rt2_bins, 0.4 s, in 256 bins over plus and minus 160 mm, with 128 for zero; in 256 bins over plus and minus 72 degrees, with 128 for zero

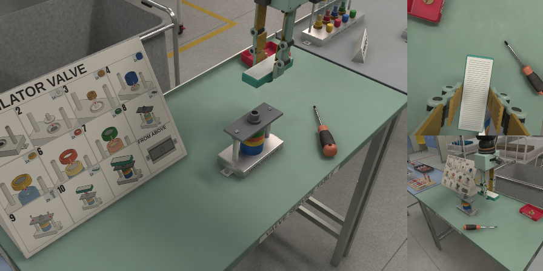R 912 296 170, 1 0 -100, -100 1 -1, 48. Camera 379 1066 736, 53 -54 -66, -71 -70 0

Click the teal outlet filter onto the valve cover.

0 95 191 147 128 128 128 199
